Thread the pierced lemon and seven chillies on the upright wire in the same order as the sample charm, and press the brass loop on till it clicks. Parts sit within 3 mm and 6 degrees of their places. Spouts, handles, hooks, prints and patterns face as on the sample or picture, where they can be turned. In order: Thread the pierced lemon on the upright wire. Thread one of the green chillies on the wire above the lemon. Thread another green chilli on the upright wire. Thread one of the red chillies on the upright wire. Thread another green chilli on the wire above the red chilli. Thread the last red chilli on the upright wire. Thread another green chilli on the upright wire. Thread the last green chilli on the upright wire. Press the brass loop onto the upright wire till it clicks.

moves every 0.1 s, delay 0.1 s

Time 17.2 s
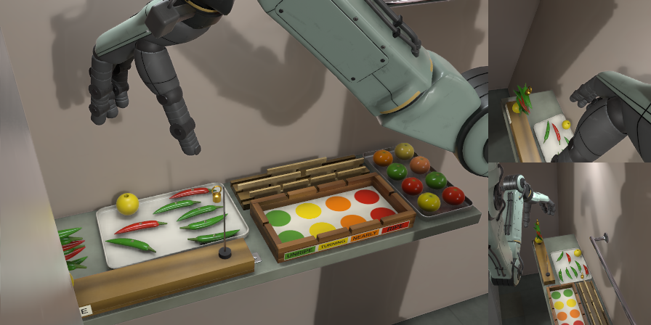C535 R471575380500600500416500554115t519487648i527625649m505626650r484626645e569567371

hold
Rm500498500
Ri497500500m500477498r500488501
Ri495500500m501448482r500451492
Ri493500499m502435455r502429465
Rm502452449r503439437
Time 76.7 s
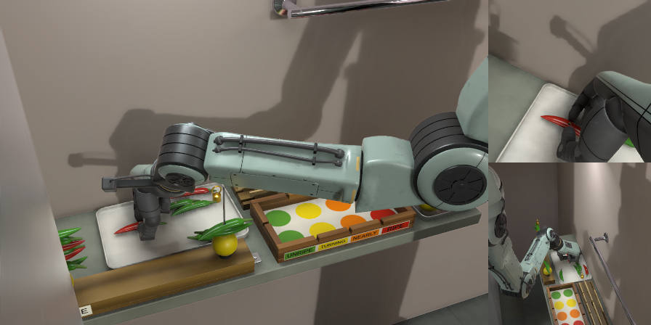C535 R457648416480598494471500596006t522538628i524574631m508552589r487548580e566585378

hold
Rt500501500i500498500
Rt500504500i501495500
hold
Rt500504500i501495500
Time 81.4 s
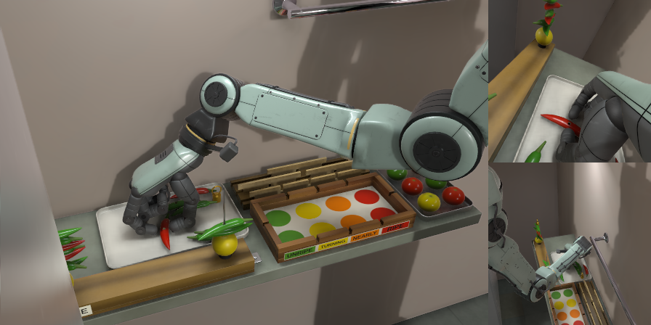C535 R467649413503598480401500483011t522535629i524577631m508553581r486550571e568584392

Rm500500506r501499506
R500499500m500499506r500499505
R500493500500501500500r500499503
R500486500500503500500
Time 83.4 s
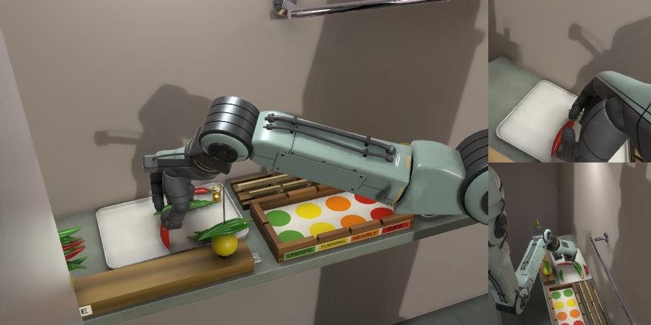C535 R468637410477597491471503596006t522538629i524575631m508552590r487548580e578589375

R501499496499534500500
R501500496499535500500
R500501496499536499500
R500501496499536499500
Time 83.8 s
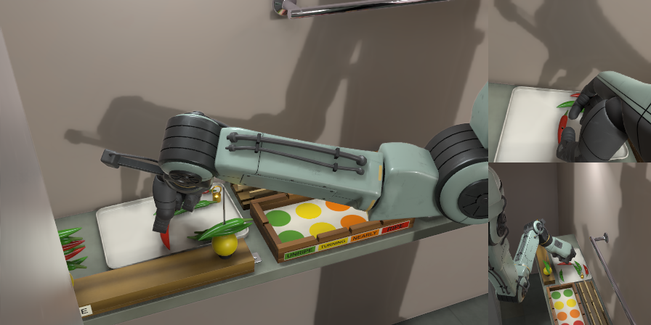C535 R468637409474596503524504597006t522538629i524575631m508552590r487548580e564585373

R500501496499536500500
R501502496499536500500
R500502496499536500500
R500502496499536500500
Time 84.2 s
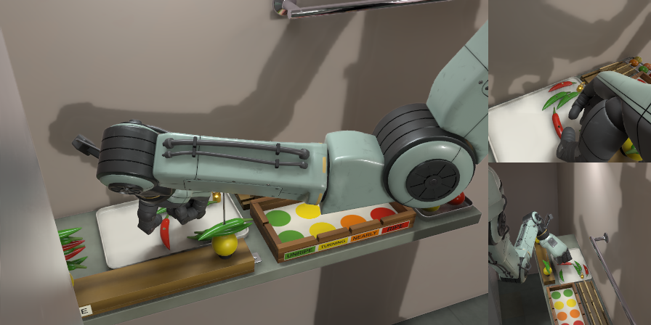C535 R469638408478596516571505570006t522538629i524575631m508552590r487548580e546576373

R500502497499533500500
R500501498499525500500
R500500498499516499500
R500500499499508499500
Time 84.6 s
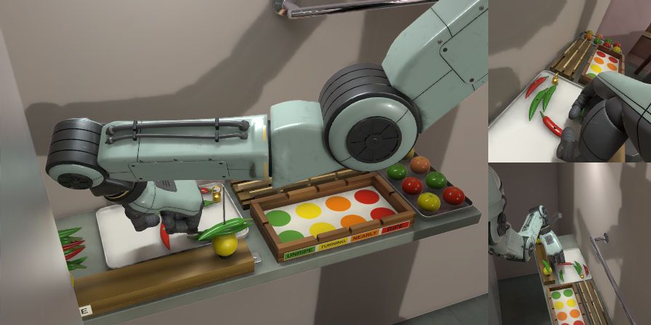C535 R469638407486596525594505533006t522538629i524575631m508552590r487548580e532565375

hold
hold
hold
R499505503500501502500
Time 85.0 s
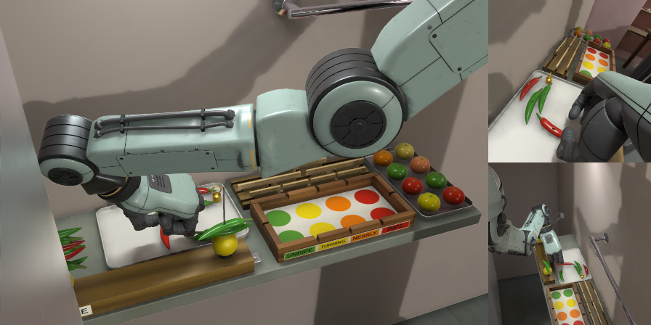C535 R469638407488596525596505529006t522538629i524575631m508552590r487548580e531564375

R498512506499502504500
R498517509499503504500
R497519511499503503500
R497516508
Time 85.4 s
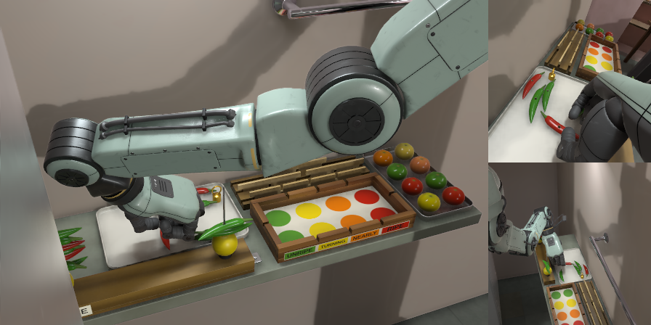C535 R468644410484596525596510525006t522538629i524575631m508552590r487548580e529562378

R498511505
hold
hold
hold
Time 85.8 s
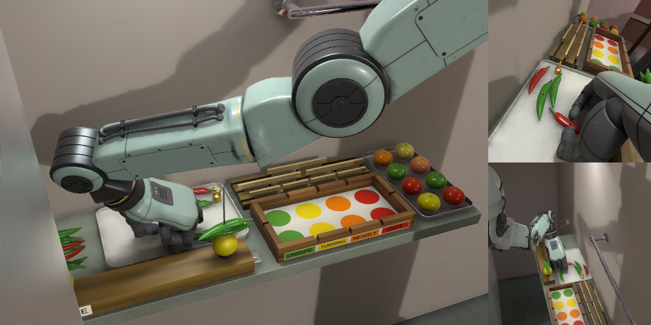C535 R467648412483596524596511524006t522538629i524575631m508552590r487548580e527560379

Rt500501500i500498500
Rt500505500i500495500
hold
Ri501495500
